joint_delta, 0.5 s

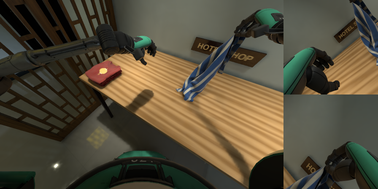R joints 133 93 -122 115 32 -33 60, 575 -423 1156, 67 -7 -74, 73 -7 67, 0, tips 17 45 122, 23 58 126, 4 53 124, -13 50 122, -28 52 110. L joints 88 42 -83 112 51 -40 40, 531 -34 1065, 31 -30 -90, -64 63 -43, 42, tips 15 -18 125, 21 -75 125, 4 -76 126, -12 -76 122, -28 -78 109. Torso joints 280. Base. Head 0 48. Camera 116 0 1326, 60 0 -80, 0 -100 0

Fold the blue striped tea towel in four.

R452453475417437524588500t502523488i497482492m500494497r500500500l500500500 L500500500500500500500499t500500500i500500500m500500500r500500500l500500500 B500500500
